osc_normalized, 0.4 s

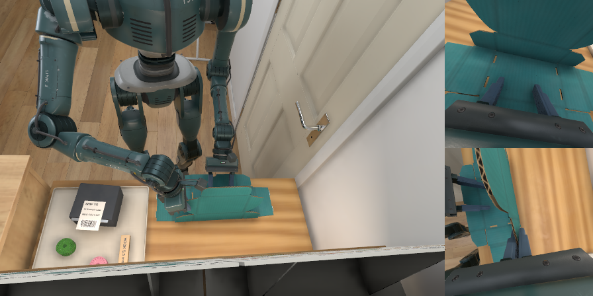R 510 -43 117, 19 32 -93, 97 -24 11, 3. L 460 102 18, 75 -23 -62, -29 -96 0, 60. Base. Camera 763 -159 875, -46 32 -83, 36 92 16

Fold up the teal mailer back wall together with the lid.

[0.156, -0.032, 0.012, 0.050, 0.170, 0.638, 0.92, 0.000, 0.000, 0.000, 0.000, 0.000, 0.000, -0.09, 0.000, 0.000, 0.000]
